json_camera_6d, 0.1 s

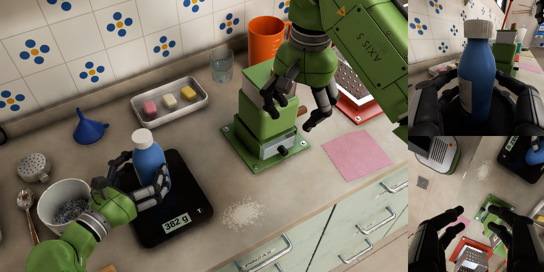R 164 -42 623, 6 65 75, -84 -38 40, 44, tips 18 -30 146, 18 30 146, -18 30 147, -18 -30 146. L -118 66 737, 52 -60 61, 86 35 -39, 58, tips 18 38 147, 18 -36 146, -18 -36 146, -18 37 146. Camera 694, -7 -65 -75
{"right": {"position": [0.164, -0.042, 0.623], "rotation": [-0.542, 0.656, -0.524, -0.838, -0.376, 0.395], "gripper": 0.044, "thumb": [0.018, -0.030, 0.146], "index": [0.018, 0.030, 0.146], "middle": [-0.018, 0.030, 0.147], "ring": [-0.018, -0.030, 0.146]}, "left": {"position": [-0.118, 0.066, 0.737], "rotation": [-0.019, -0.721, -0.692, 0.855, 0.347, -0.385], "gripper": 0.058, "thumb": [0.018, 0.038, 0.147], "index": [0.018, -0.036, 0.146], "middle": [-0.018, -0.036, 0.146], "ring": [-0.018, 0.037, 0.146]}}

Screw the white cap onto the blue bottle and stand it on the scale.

{"right": {"position": [0.164, -0.042, 0.623], "rotation": [-0.542, 0.656, -0.525, -0.838, -0.376, 0.395], "gripper": 0.044, "thumb": [0.018, -0.030, 0.146], "index": [0.018, 0.030, 0.146], "middle": [-0.018, 0.029, 0.147], "ring": [-0.018, -0.030, 0.146]}, "left": {"position": [-0.118, 0.066, 0.737], "rotation": [-0.019, -0.722, -0.692, 0.855, 0.347, -0.386], "gripper": 0.044, "thumb": [0.019, 0.033, 0.146], "index": [0.018, -0.028, 0.145], "middle": [-0.018, -0.028, 0.145], "ring": [-0.018, 0.029, 0.145]}}
